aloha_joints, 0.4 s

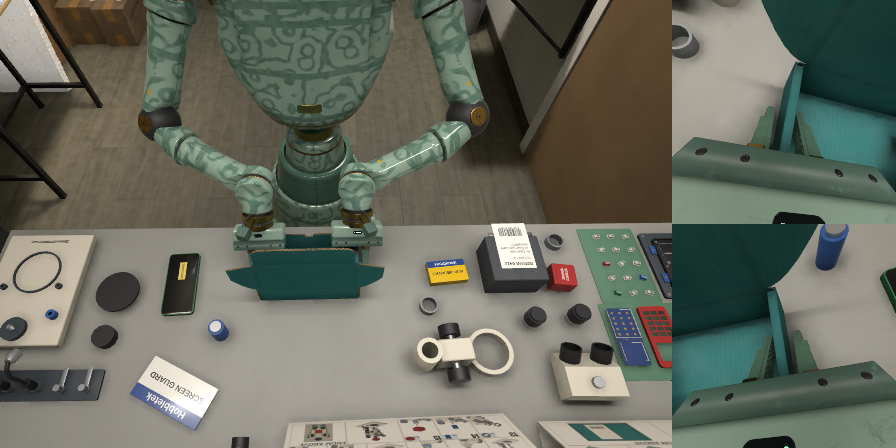R joints 33 23 -60 95 24 -82 85, 516 -114 803, 64 0 -77, 1 -100 1, 26. L joints 45 26 -75 95 29 -81 99, 515 98 804, 64 -2 -77, 0 -100 3, 26. Torso joints 361. Base. Camera 923 43 1683, -52 1 -85, 3 100 0
[0.778, 0.451, -1.314, 1.652, 0.505, -1.406, 1.727, 0.24, 0.584, 0.407, -1.039, 1.662, 0.426, -1.427, 1.476, 0.23, 0.361, 0.000, 0.000, 0.000]

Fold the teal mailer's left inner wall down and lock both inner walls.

[0.758, 0.505, -1.274, 1.857, 0.544, -1.594, 1.792, 0.24, 0.549, 0.450, -1.001, 1.878, 0.470, -1.615, 1.533, 0.23, 0.360, 0.000, 0.000, 0.000]
